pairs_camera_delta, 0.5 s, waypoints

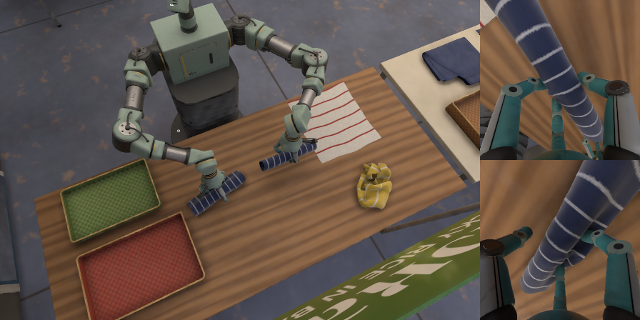R -97 132 1209, 14 54 83, -58 -64 51, 81, tips 0 -56 146, 39 23 147, -39 22 147. L 202 -30 1187, 2 42 91, 43 82 -38, 46, tips 0 39 148, 20 -18 145, -19 -18 144. Base. Camera 1203, 1 -37 -93

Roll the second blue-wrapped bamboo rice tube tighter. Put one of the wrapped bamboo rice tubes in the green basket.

R: position x=+1 y=+4 z=+5 rotation rx=-0.1 ry=+0.1 rz=+0.0 grip=-5 thumb thumb_x=+0 thumb_y=+12 thumb_z=+0 index index_x=+0 index_y=+0 index_z=+0 middle middle_x=+0 middle_y=+0 middle_z=+0 | L: position x=+0 y=+0 z=-1 rotation rx=+0.0 ry=+0.0 rz=+0.0 grip=-15 thumb thumb_x=+0 thumb_y=-20 thumb_z=-6 index index_x=-8 index_y=+11 index_z=-5 middle middle_x=+9 middle_y=+12 middle_z=-5 | base forward=+0 left=+0 turn_left=+0.0
